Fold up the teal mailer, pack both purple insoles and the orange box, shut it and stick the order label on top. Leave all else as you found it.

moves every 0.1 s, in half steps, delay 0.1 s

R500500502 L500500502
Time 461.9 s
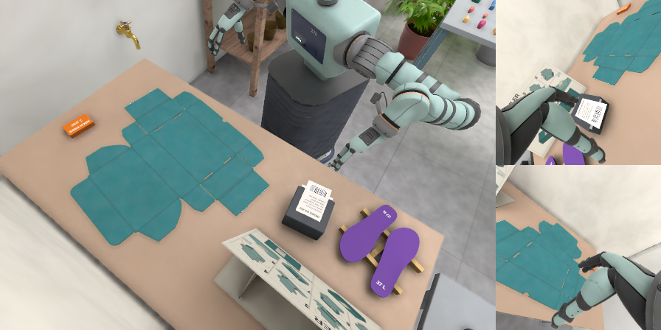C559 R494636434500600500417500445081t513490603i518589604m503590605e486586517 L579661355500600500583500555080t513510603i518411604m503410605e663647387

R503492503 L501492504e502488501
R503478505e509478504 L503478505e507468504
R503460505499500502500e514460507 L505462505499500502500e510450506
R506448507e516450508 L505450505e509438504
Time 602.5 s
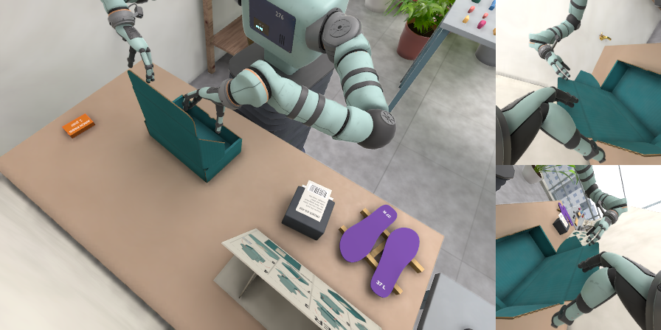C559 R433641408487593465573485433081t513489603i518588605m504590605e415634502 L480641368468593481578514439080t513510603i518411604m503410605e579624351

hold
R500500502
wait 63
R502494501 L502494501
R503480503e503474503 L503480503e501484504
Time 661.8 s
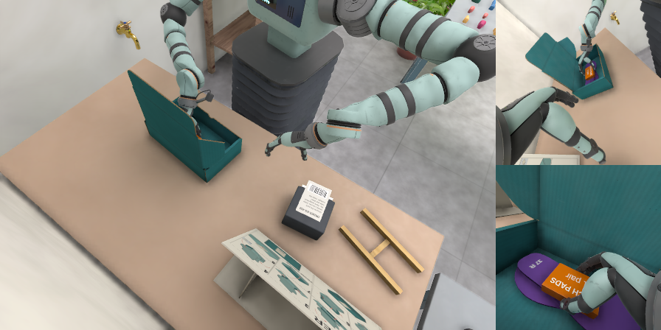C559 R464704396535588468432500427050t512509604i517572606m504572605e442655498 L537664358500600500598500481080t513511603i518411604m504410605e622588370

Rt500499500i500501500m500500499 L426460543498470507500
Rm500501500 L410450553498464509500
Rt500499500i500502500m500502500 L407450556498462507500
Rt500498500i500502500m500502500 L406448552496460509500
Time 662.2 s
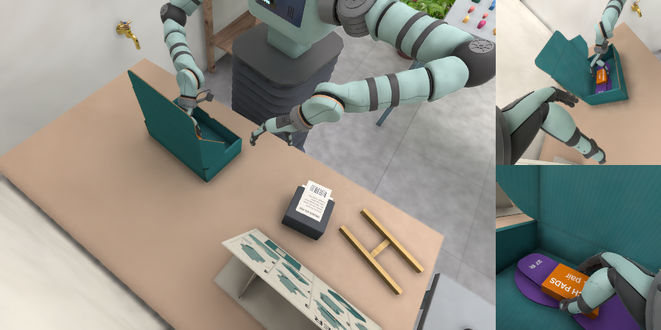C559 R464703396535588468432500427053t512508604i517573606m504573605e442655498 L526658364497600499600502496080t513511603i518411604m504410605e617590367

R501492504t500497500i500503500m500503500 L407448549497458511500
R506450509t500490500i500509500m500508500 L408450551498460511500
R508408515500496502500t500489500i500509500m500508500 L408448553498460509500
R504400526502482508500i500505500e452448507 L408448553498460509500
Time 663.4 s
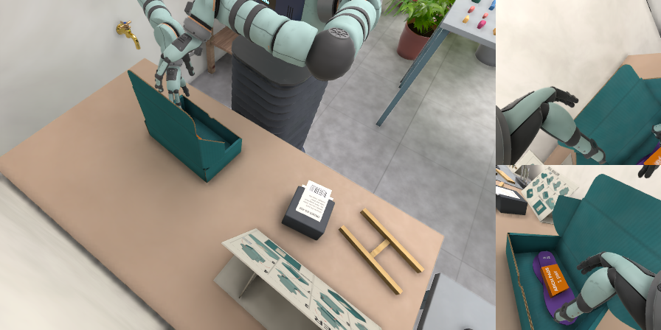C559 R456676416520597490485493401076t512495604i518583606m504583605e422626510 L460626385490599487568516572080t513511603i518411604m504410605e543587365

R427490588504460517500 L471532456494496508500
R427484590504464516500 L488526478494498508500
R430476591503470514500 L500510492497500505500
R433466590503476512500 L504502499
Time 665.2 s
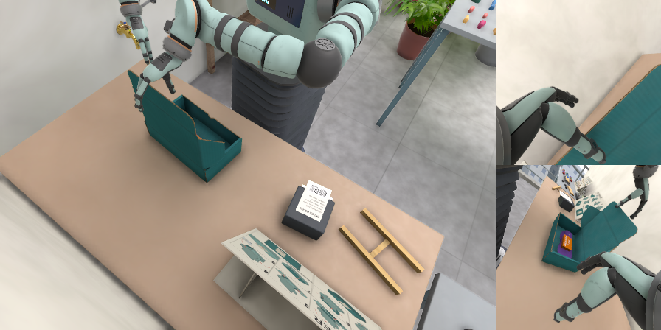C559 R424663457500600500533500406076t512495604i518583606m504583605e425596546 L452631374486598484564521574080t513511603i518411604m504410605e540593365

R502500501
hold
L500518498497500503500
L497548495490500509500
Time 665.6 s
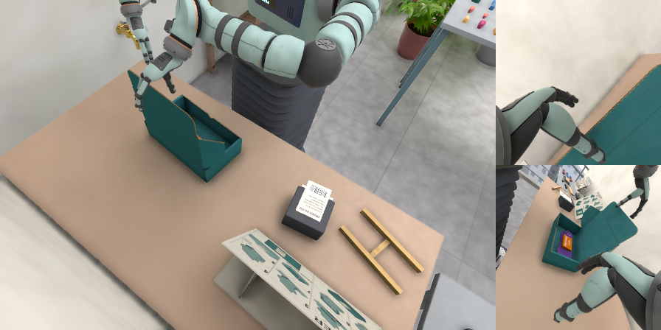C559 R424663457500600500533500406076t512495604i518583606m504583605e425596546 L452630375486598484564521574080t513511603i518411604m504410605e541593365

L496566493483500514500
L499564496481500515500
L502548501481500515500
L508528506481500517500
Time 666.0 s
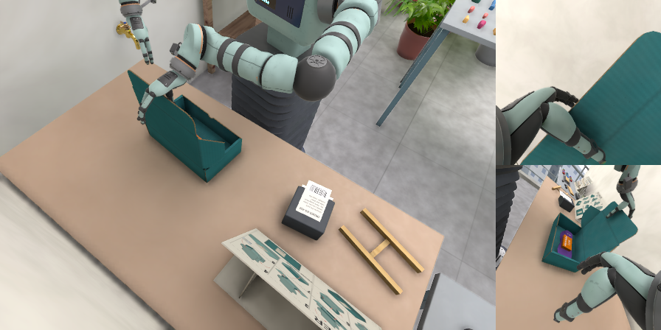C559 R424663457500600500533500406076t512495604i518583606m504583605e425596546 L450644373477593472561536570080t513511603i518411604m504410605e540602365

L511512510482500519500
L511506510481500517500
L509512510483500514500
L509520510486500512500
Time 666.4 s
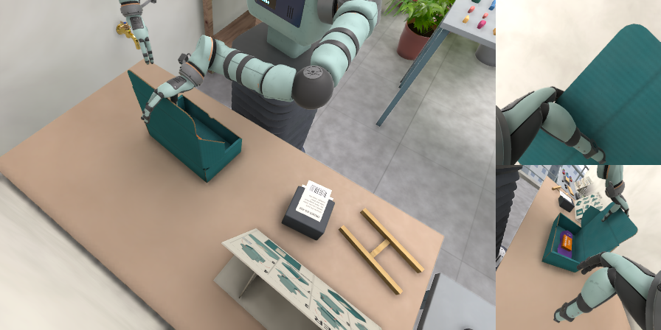C559 R424663457500600500533500406076t512495604i518583606m504583605e425596546 L452646374465585460555553564080t513511603i518411604m504410605e541608365

L511528510490500509500e499524504
L511536510489500507500e498526507
L510550508489500507500e498536509
L504566501488500509500e497544511
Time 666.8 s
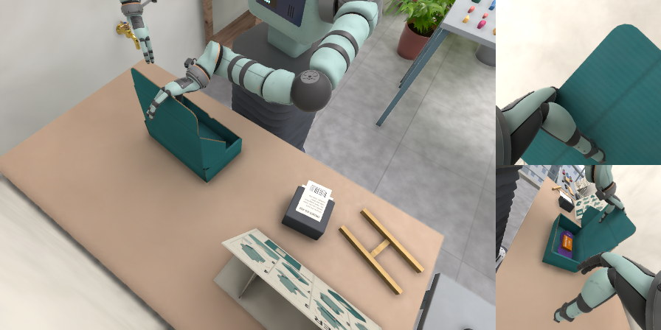C559 R425663457500600500533500406076t512495604i518583606m504583605e425596546 L454648377458577453550563559080t513511603i518411604m504410605e541613366

L496566491486498510500
L496542493484500512500
L505516503
L515486513501500498500
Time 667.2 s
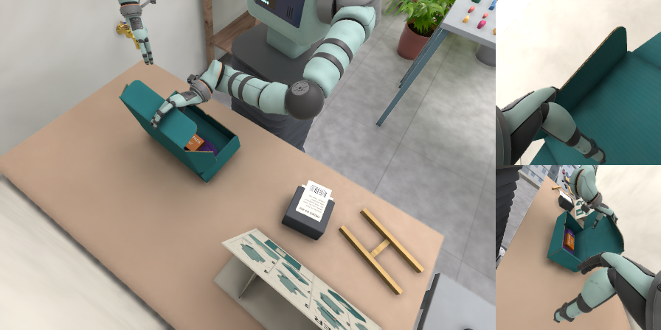C559 R424664456500600500533500406076t512495604i518583606m504583605e425596546 L453658376453571447546571553080t513511603i518411604m504410605e541621368

L518468516512498489500
L513460513519498483500e505470488
L508468508517500486500e502468491
L505484503
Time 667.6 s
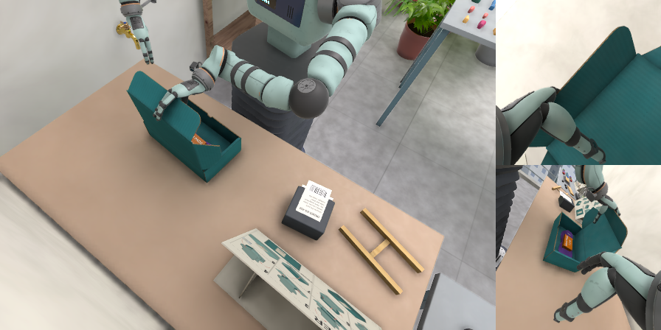C559 R424663457500600500533500406076t512495604i518583606m504583605e425596546 L456652380458577452550564558080t513511603i518411604m504410605e542618367

hold
hold
R499496486492500492500 L538486476513510485500t500497501i500503501m500503500
R495490470484502483500 L573470453525518469500t500495501m500505500
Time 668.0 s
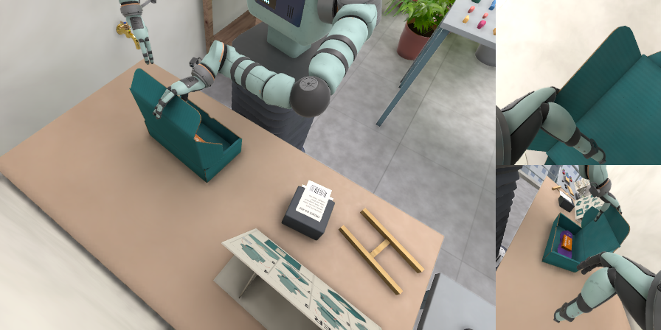C559 R424663456501600499533499406076t512495604i518583606m504583605e425596546 L457650380461581456554559560080t513511603i518411604m504410605e542616366

R495488462481502480500 L588462446530522464500i500503501e614400452
R495490462479502480500 L590464445532522461500t500496501m500504500
R493492465479502480500 L586464448532522461500t500491501i500506501m500502500
R492490467479502482500 L583464453533524465500t500498500i500502500m500502500
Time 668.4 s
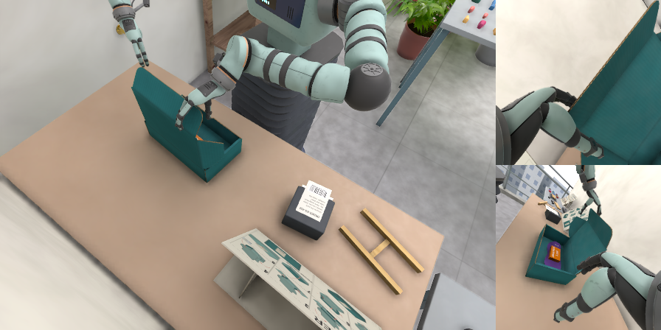C559 R423661448516598484530480407076t512495604i518583606m504583605e424602543 L476643368481596480575527560078t513506604i518414605m504416605e565598356

R492490467481500482500 L583478459533530474500t500494501i500503501m500502500
R493492465481500480500e497550480 L581498470531538482500t500503500i500499500m500501500
R493492465479502480500e502562483 L567520486527542502500
R493492465479502482500e506564482 L548534501523540519500i500500499
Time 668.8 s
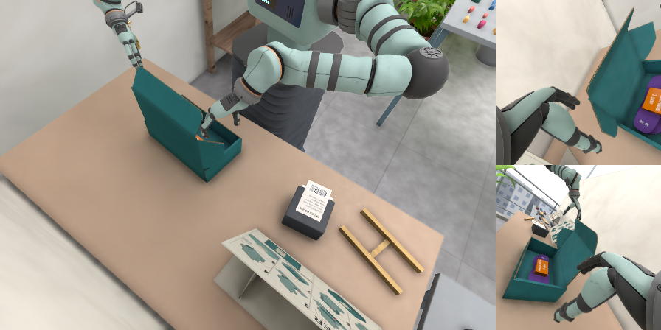C559 R421658439530591470525462411076t512495604i518583606m504583605e423611539 L494641361496600505591502541072t513502605i518417606m504417605e587589357

R494492466481502482500e507564478 L527534500518534533500
R494492466481502480500e508562473 L511528493516528541500
R493492465479502480500e511562469 L501522485515524544500i500499500
R491492463479502482500e514562466 L493518479513520546500
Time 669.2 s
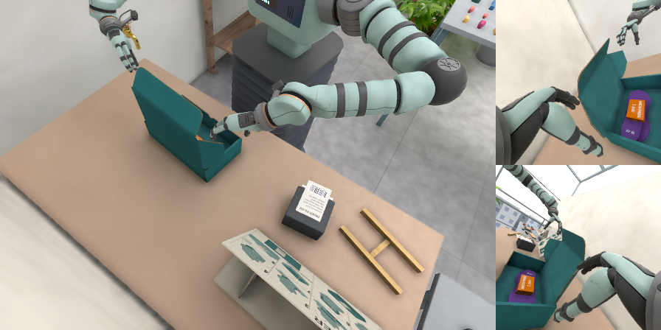C559 R420656431542580457518446418076t512495604i518583606m504583605e424625534 L498648361475594522596521519074t513504605i518417605m504417605e601595359

R493494465481502482500e517560461 L487516479514516548500
R495494464481502480500e519558458 L484514477514514550500e506650523
R493492465481502480500e522552454 L484510477514514550500e489668538
R494492466481502480500e523548451 L484512475514514550500e465666550
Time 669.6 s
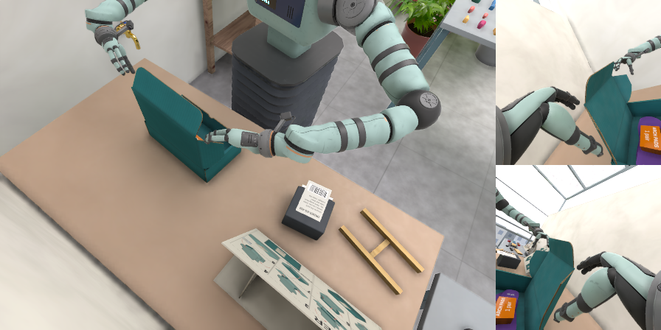C559 R418654422552565445508432427076t512495604i518583606m504583605e427638526 L493650356447577537584552512074t513504605i518417605m504417605e605618362

R494492466479502482500e525544449 L484512475512514551500e439644556
R494494466482502484500e525538449 L483514481511512547500e424614553
R497496480489502488500 L490510492507508529500
L496504501502502510500
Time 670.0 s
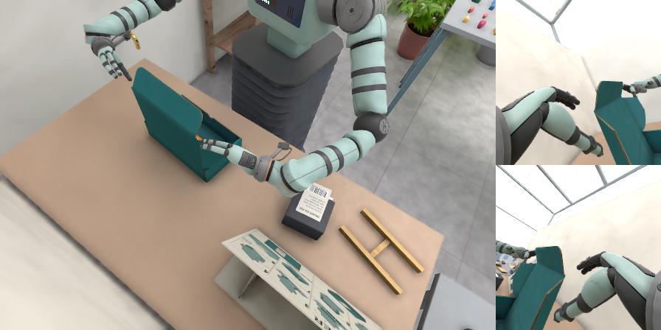C559 R417652415559551437498423436076t512495604i518583606m504583605e432647514 L489651351430553548565575512074t513504605i518417605m504417605e593649373

L499500504500500502500
hold
hold
hold
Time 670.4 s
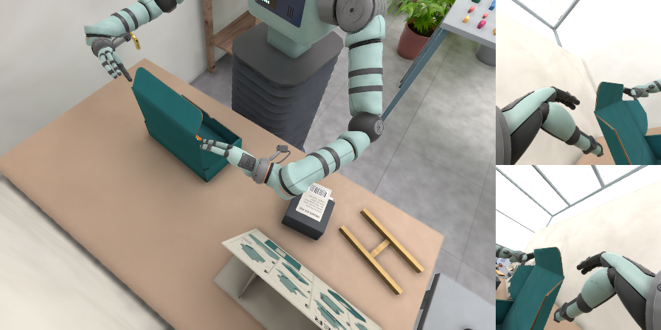C559 R417651415560549436497422437076t512495604i518583606m504583605e433648513 L489651351428549549561578512074t513504605i518417605m504417605e591651374

hold
hold
R500498502
L500500502
hold
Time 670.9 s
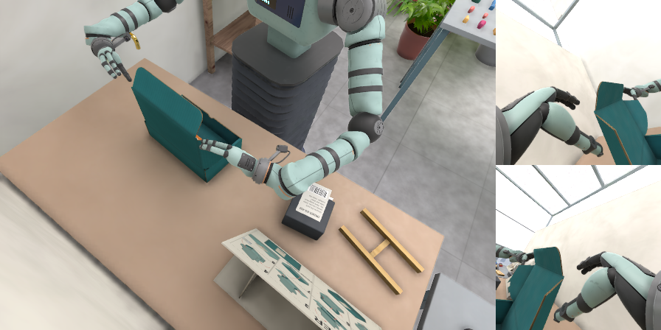C559 R416651414560549436497422437076t512495604i518583606m504583605e433648513 L489651351428549549561578512074t513504605i518417605m504417605e591651374

hold
hold
R535502483499498506500e516520488 L477500532494502499500e483520514
R566502465498494511500e531538476 L455502560489504498500e465536527
R564500466502494508500e529532476 L457502560493506496500e471524517
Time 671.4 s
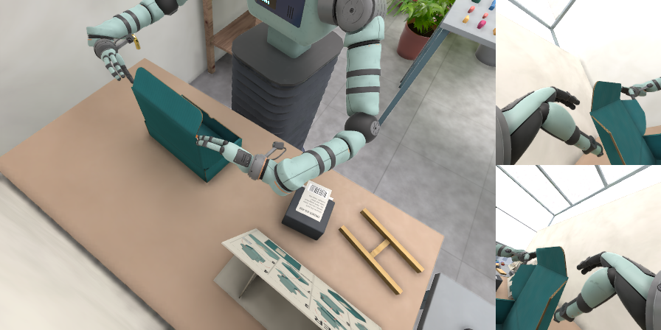C559 R421652412559551437500422437076t512495604i518583606m504583605e434650512 L485652356429551549562578509074t513504605i518417605m504417605e589653375

R552502475507496502500e519520483 L466500547498504492500
R543502481510496500500t501501500e510510491 L473500540502504491500
R540502486509496502500 L480502538500504492500t500499500
R535504502501494514500 L496506536487506497500t501498500
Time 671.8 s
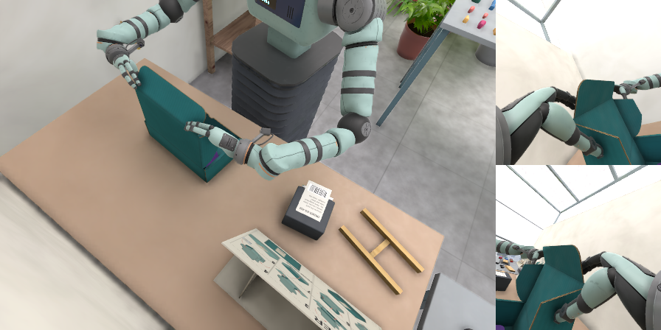C559 R431652406560555441503425434077t512494604i518583606m504583605e439655508 L478652365433555550566575506076t512506605i518417605m504417605e585655377

R533506519492492525500t502503501 L513508536474508504500
R532510529482494527500 L524510538470506511500
R533514535477498524500t503504501 L528514539470504520500
R534520537473500523500 L530520538473502523500t502498500
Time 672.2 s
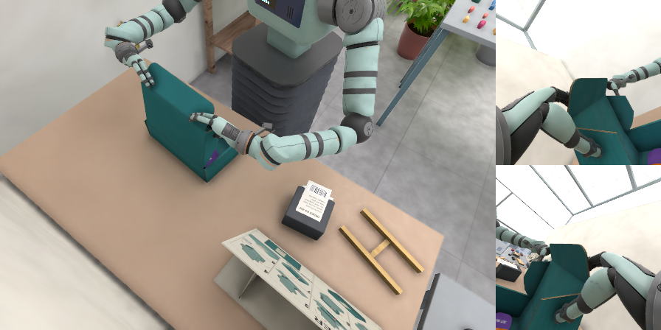C559 R438654409553561441518424438077t511494604i518583606m504583605e441657512 L480654372434561544564576491075t511505604i518417605m504417605e588657379

R531524536473500523500t503503501 L532524538473500523500
R531526534473498523500i500499500 L529526536473500525500t503497500
R531530534472498521500 L529528534473500525500
R528532532472500521500 L528532532473500523500i500501500
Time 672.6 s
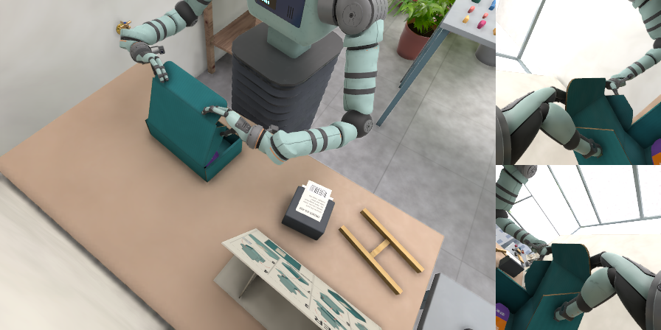C559 R445659417541556428535417456075t513496605i518584605m504583605e450665519 L487659380422555530548583472075t512505604i518416605m504417605e593665390

R528536530473500523500 L526536533473500523500t502498501
R526538529473500523500i500498500 L524538531473500525500t502499501
R523540525472498521500 L521540528475502523500i500502500
R522544523472498521500i500498500 L520544524475502523500
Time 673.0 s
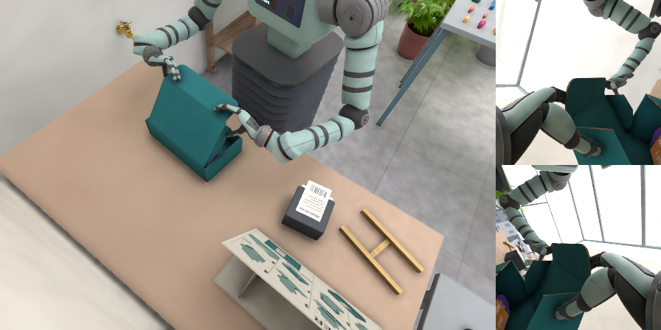C559 R449665423533548418548417471075t513496605i518584605m504583605e461672523 L492665386414547521535583457075t512504604i518416605m504417605e596672403

R518544522473500523500i500498500 L519544520475500523500
R507536521478500518500t501502500 L521536509480500517500
R496526519486498512500 L521526501484500512500
R495516514493500506500t500501500i500498501 L514516497492500508500i500501501
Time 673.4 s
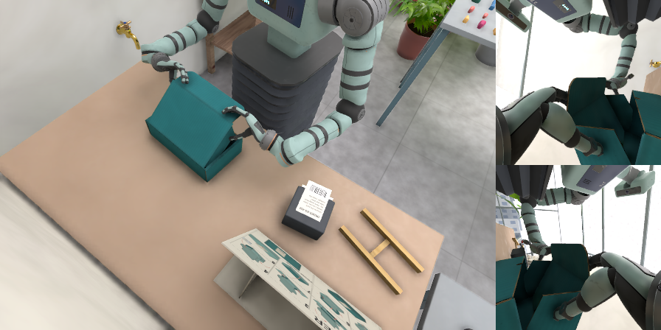C559 R452673428527535410561422488075t514496605i518583605m504583605e470675524 L496673389407535513522578441074t513504604i518417605m504417605e596675412

L506506499
R499502502t499499500
Li501503500
L500502500t499501500
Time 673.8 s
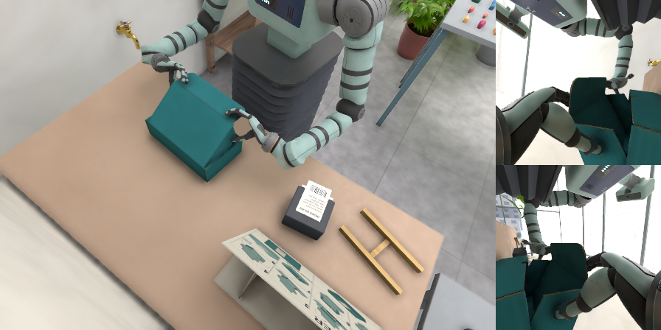C559 R452674429526534409562423489075t514496605i518584605m504583605e470675524 L498675389406533512519577439074t514503605i517416605m504417605e597676413

hold
Rt499498500i500500501m500502501 L503494497500500498500t499503500i500500501m500497500
L516460488504494493500t499506499i500499501m500493500
L526422479509486487500i500495499
L515404486511478479500t500504499i500495499
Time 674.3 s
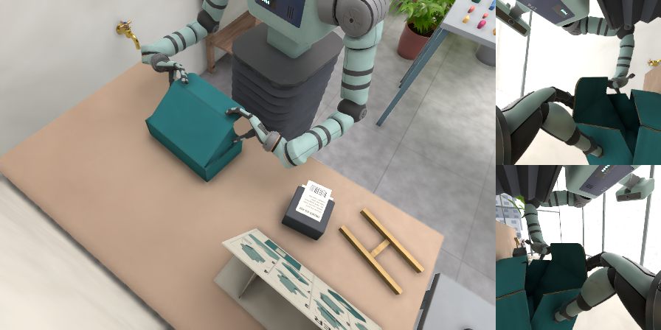C559 R452675429526534409562423489079t513494605i518585606m504585606e470675524 L499671387407536511523577441079t513507604i518416606m504414605e599675412

Ri500499500 L496404501516472473500e548468460
L479432526520468471500e539466458
L468464547521466468500e517478467
L461484559520466471500e478510501
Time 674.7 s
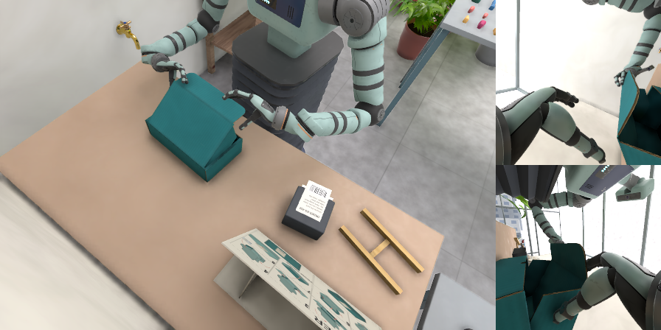C559 R452674429526534409562423489078t512494605i517584606m504585606e470675524 L499653387416554498549576457080t513510603i518411604m504411605e609669404

Ri501501499 L458494564520466471500e429544548
Ri501502499 L455498562522466470500e395556577
Ri501502499 L457500560521464468500e380546583
Ri501502498 L457502560523464466500e380526566
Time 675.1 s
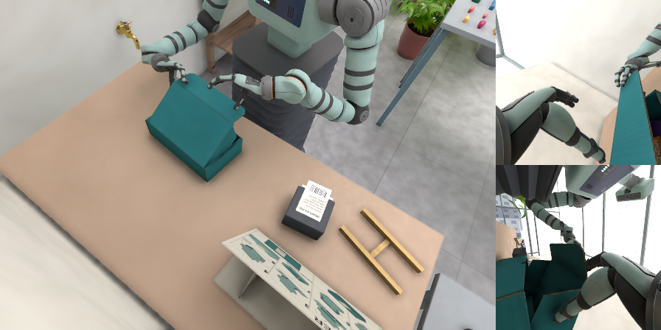C559 R452674429526534409562423489078t512494605i517583606m504585606e470675524 L490652400432573489574566483080t513511603i518411604m504411605e596675412

Ri501502498 L456504558523464466500e385508544
Ri501502498 L456514556521464466500e394498536
Ri501503497 L455526552519466467500e406490535
Ri501505497 L458548545517468469500e435488514
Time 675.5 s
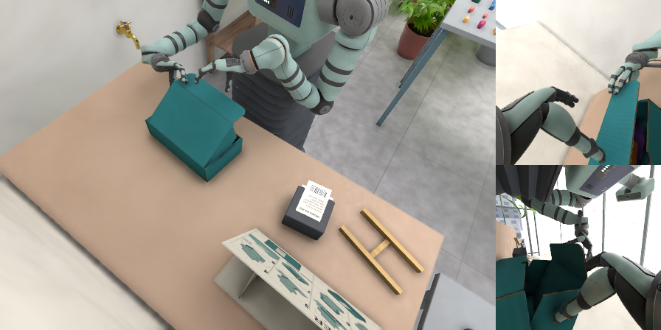C559 R452674429526534409562423489078t512494605i518584606m504585606e470675524 L481654413457589487588545515080t513511603i518411604m504411605e571678425

R497496503502500501500i501505497 L463566534516474473500e466490488
R478468518518500508500i501504498 L481560517511486485500e494496466
R455440527538502513500 L497542505e512498458
R448446506547502515500i500499501 L502522500e513500470
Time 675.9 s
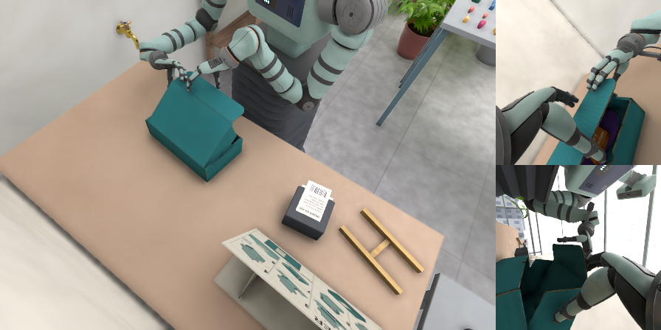C559 R450673430526536410563424487081t512494605i518589603m504585606e467673527 L474665421476597490590526535080t513511603i518411604m504410605e562676423

R445468476547502515500i499496503 Le505500488
R444490448549504515500 Li499501500
R444502431549504515500i499496502
R447508424549504517500
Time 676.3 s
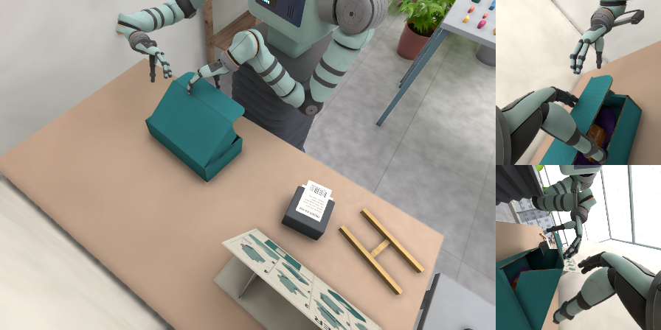C559 R437665428517571432571443458080t512494605i518588605m504585606e446661526 L474668421476597490590526536080t513511603i518410604m504410605e563676419

R450510422549504517500
R463518416549504517500
R480528410547502517500
R507540410541502517500 Li500502501
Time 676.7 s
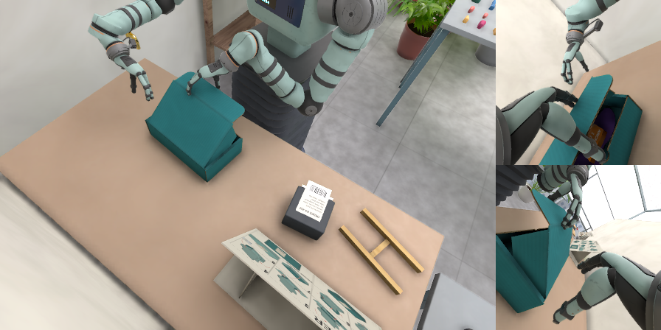C559 R426668414508591459575467442079t512494605i518586605m504585606e432645505 L474668421476597490590526536080t513511603i518410603m504410605e563676419

R532550412534502514500 L502502500i500503501
R545564421527502510500
R546578437520502507500
R542592463 Li499504501
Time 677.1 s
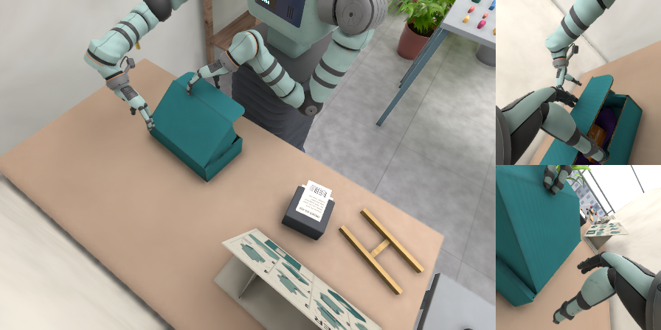C559 R428680394498599490575495435079t512494605i518585605m504585606e436637479 L474668421476597490590526536080t513511603i518410604m504410605e563676419

R538594487503500503500 Li499505501
R532566505 Li499506501
R522534515 Li499507502
R513512511 Li499509503
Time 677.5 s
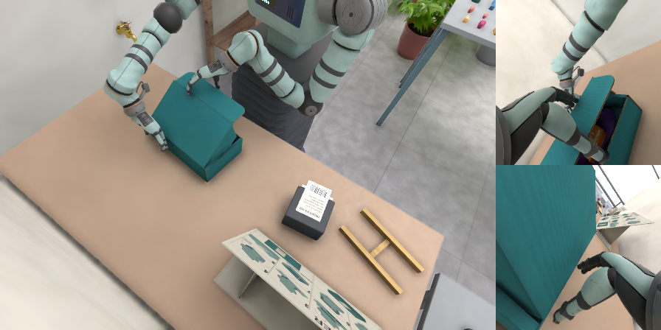C559 R436697389495600495575500434079t512494605i518585605m504585606e444641471 L474668421476597490590525536080t513511603i518412604m504410605e563676419

R507504504 L502502501500498500500i499510503
hold
hold
hold
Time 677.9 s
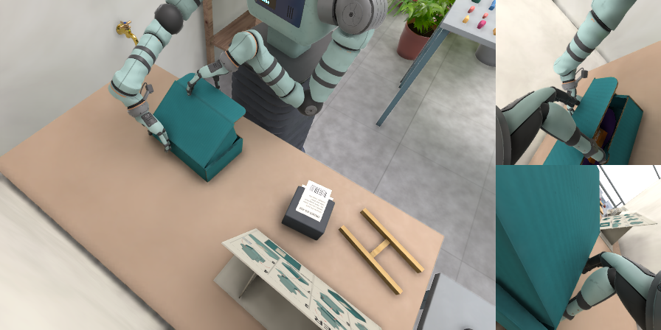C559 R437699391495600495575500434079t512494605i517585605m504585606e444643473 L474668421476597490590526536080t513511603i517417606m504410605e563676420

Li500504500
Ri501499500 Li500503500
Ri501499499
hold
R504500501
Ri500502499 Lt500499500
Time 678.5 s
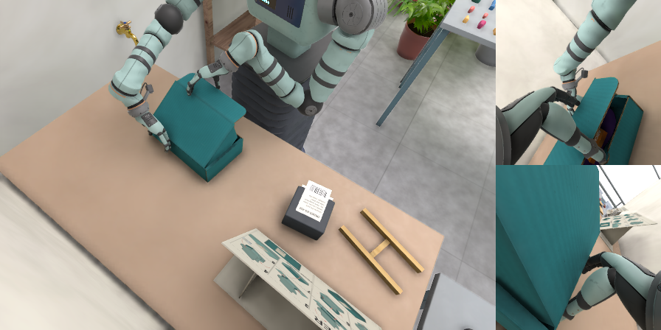C559 R437699391495600495575500434078t512494605i518583605m504585606e444643473 L474669421476597490590526536080t513511603i517419606m504410605e563677420

Ri500502500 Li500503501
hold
hold
Li500503500
hold
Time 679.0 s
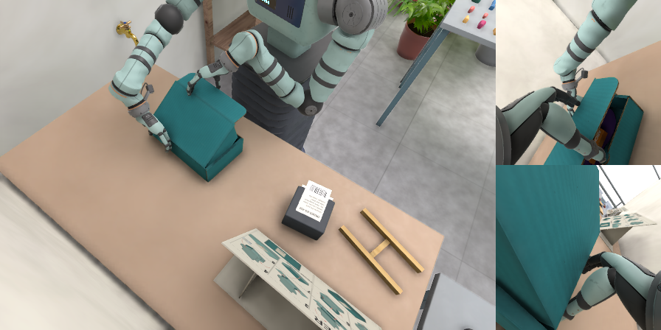C559 R437699391495600495575500434079t512494605i518586605m504585606e444643473 L474668421476597490590526536080t513510603i517419606m504410605e563677420

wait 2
Ri501500501
Li500503501
Li500504501
Ri500498501 Lt499500500
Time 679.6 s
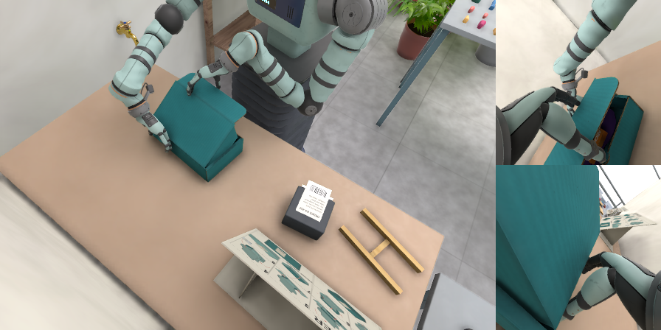C559 R437699391495600495575500434080t512494605i518587605m504585606e444643473 L474668421476597490590526536080t513510603i518419606m504410605e563677420

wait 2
Li499504501
hold
Li499505501
Ri500501499 Li500504500
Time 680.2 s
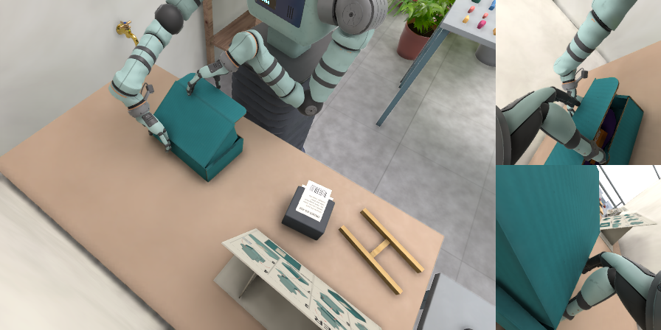C559 R437699391495600495575500434078t512494605i518584606m504585606e444643473 L474668421476597490590526536080t513511603i517420606m504410605e563677420

Lt500499500i500503500
Ri500501499 Li500502500
Ri501503498
Ri501504498
Ri501505497 Lt499499500
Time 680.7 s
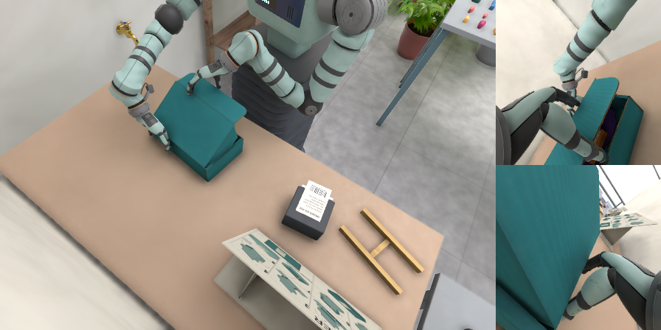C559 R437699391495600495575500434077t512494605i517582606m504585606e444643473 L474669421476597490590526536080t513510603i517420606m504410605e563677420

Ri501506497 Lt500498500
Ri501506496 Lt500497500
Lt500497500
Ri500503499 Lt500497500
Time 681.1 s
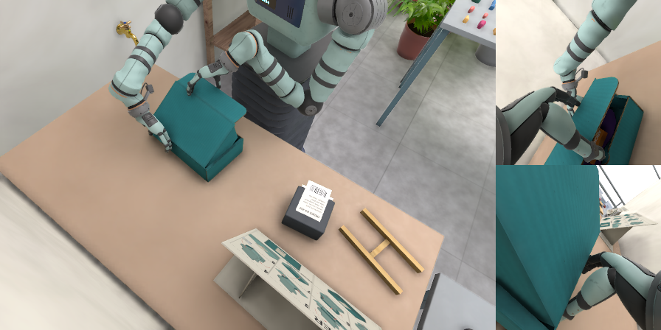C559 R437699391495600495575500434080t512494605i518587604m504585606e444643473 L474668421476597490590526536080t513509603i517420606m504410605e563677420

Ri500500501
Ri500498502 Lt499499500
hold
Ri500497501
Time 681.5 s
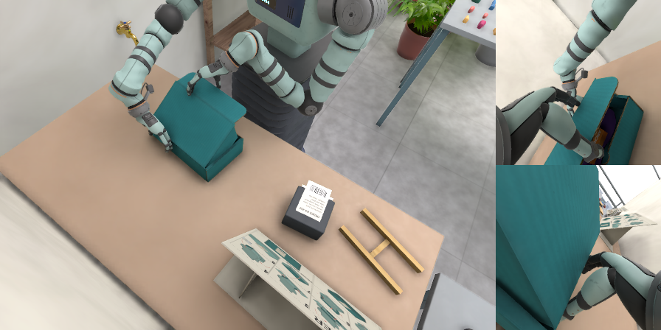C559 R437699391495600495575500434081t512494605i518589603m504585606e444643473 L474668421476597490590526536078t513507603i517420606m504410605e563677420

Ri500497501
Li500503501
Ri500498501
hold
Li501503500
hold
Li500502500
Li500503501
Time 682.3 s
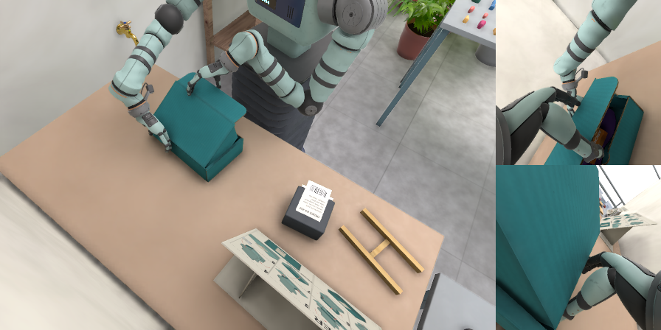C559 R437699391495600495575500434079t512494605i518585605m504585606e444643473 L474668421476597490590526536079t513507603i518420606m504410605e563677420

Li500504501
Li500503501
Li500502500
Li500501500
hold
hold
Lt500499500
hold
Ri501499501
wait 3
